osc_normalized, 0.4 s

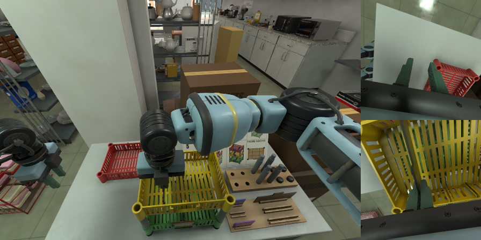R 364 10 246, -1 1 -100, -4 -100 -1, 2. L 451 365 194, -1 0 -100, 100 4 -1, 32. Base. Head -7 40. Camera 157 -11 657, 76 -10 -64, -13 -99 0

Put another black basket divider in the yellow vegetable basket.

[-0.001, 0.001, -0.055, 0.000, 0.000, 0.000, 1.00, 0.000, 0.000, 0.000, 0.000, 0.000, 0.000, 0.42, 0.000, 0.000, 0.000, 0.000, 0.000]
